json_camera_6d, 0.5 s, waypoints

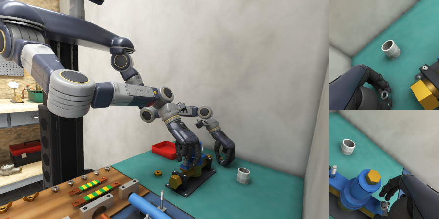R 74 177 596, -6 98 17, 76 15 -63, 34, tips 15 22 125, 24 71 125, 6 72 125, -10 40 66, -21 39 60. L 262 236 775, -6 99 16, -76 -15 63, 9, tips 15 -33 124, 24 -57 126, 6 -58 125, -10 -42 56, -22 -42 51. Base. Camera 353, 5 -99 -16
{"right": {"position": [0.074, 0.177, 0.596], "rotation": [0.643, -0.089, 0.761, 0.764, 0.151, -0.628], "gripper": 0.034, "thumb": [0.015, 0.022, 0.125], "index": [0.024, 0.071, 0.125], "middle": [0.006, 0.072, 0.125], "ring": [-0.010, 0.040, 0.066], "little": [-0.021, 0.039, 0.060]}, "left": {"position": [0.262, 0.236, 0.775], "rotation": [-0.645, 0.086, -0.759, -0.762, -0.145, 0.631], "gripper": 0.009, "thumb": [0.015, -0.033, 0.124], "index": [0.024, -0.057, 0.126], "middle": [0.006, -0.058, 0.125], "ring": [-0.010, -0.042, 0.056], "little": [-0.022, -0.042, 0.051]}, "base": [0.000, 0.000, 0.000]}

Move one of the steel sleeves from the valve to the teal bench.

{"right": {"position": [0.075, 0.178, 0.596], "rotation": [0.642, -0.089, 0.761, 0.764, 0.151, -0.627], "gripper": 0.017, "thumb": [0.015, 0.032, 0.125], "index": [0.024, 0.064, 0.125], "middle": [0.006, 0.062, 0.125], "ring": [-0.010, 0.040, 0.065], "little": [-0.021, 0.039, 0.060]}, "left": {"position": [0.261, 0.237, 0.775], "rotation": [-0.645, 0.087, -0.759, -0.762, -0.146, 0.631], "gripper": 0.017, "thumb": [0.014, -0.028, 0.124], "index": [0.024, -0.062, 0.126], "middle": [0.006, -0.063, 0.125], "ring": [-0.010, -0.042, 0.056], "little": [-0.021, -0.041, 0.051]}, "base": [0.000, 0.000, 0.000]}
